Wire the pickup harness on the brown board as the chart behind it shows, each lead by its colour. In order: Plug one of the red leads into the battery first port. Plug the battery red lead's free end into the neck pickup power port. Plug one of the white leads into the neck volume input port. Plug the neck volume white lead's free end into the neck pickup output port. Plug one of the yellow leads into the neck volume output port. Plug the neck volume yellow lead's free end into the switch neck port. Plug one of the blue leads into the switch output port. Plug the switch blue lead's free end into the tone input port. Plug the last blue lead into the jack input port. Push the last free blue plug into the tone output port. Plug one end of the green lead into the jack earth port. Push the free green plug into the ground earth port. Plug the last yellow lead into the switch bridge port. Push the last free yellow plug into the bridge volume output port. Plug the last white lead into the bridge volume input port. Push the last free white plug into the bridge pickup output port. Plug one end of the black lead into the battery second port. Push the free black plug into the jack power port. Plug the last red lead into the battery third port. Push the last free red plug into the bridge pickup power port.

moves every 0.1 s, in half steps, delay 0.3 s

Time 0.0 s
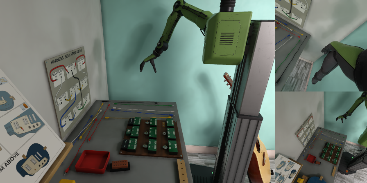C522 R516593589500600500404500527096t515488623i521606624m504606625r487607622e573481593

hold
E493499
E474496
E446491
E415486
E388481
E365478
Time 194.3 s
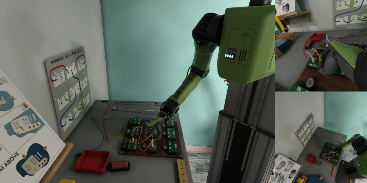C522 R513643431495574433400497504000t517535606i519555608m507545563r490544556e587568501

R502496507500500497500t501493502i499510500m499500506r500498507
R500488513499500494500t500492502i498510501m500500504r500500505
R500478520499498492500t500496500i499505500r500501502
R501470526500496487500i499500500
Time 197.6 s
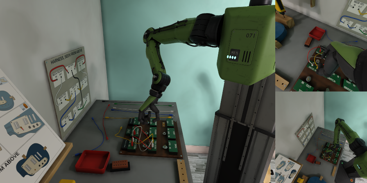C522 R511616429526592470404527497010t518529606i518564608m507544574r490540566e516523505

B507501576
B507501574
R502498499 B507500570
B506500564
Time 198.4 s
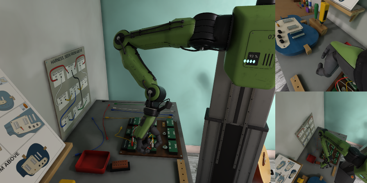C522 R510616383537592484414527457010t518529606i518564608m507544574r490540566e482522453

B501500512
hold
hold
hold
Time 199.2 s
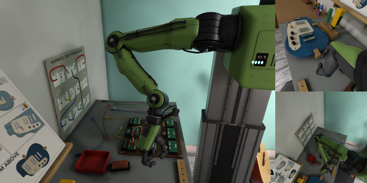C522 R514616371538592489420527446010t518529606i518564608m507544574r490540566e478522437

hold
R500498500
R500488500e500488500
R500472500e500472502
R500458500e500458498
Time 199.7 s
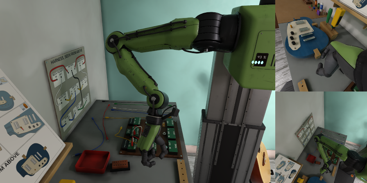C522 R514616371538592489420527447010t518529606i518564608m507544574r490540566e478522437

R500450502e496452493
R500450502e496452493
R500458500e501460504
R500470500e506472511
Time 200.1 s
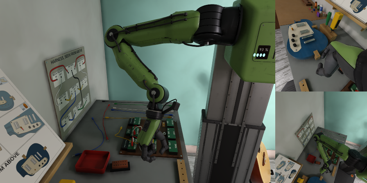C522 R514609371538592489420527446010t518529606i518564608m507544574r490540566e477517437

hold
hold
hold
hold
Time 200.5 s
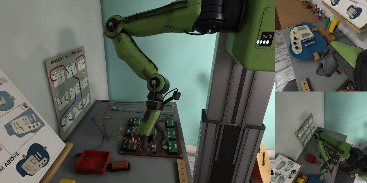C522 R514601371538592489420527446010t518529606i518564608m507544574r490540566e478508437

R500500500
R495502503502502502500
R475512516506506509500
R453522529510510518500
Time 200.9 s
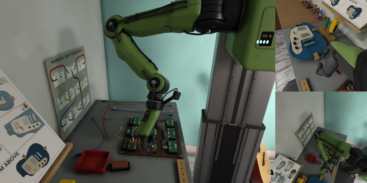C522 R514601371538592488420527446010t518529606i518564608m507544574r490540566e478508437

R437528540513514524500
R429530548516516527500
R428530554518518529500
R432528556520518526500
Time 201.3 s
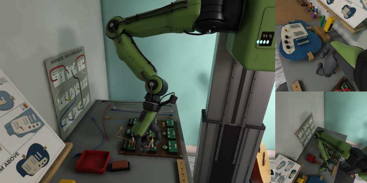C522 R506605375529595492415522452010t518529606i518564608m507544574r490540566e479509439

R435524557522518524500
R437524557524518524500
R439522558524520524500
R441520560523522522500
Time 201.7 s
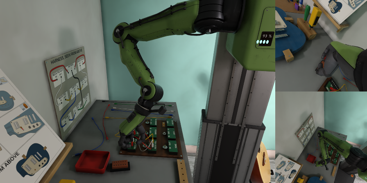C522 R488612390507600506405508469010t518529606i518564608m507544574r490540566e485516448

R444518561525520519500
R448516562526520517500
R453516565526522517500
R457514567528522514500
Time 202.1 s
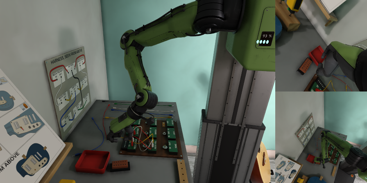C522 R476617402495598521402499483010t518529606i518564608m507544574r490540566e491522453

R464514569527522513500
R468514570527524511500
R474514571528524508500
R480512570528524506500
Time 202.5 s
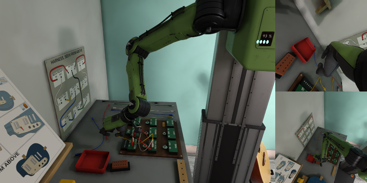C522 R466620418490590542401490498010t518529606i518564608m507544574r490540566e497530455

R487512570528524504500
R490510570527524502500
R494508569527524500500
R499508570528524498500
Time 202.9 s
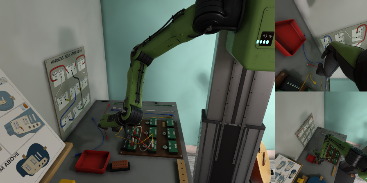C522 R461623434495579561402483514010t518529606i518564608m507544574r490540566e502538454

R503508571528524496500
R509506570527524494500
R513504569527522492500
R517502568527522490500
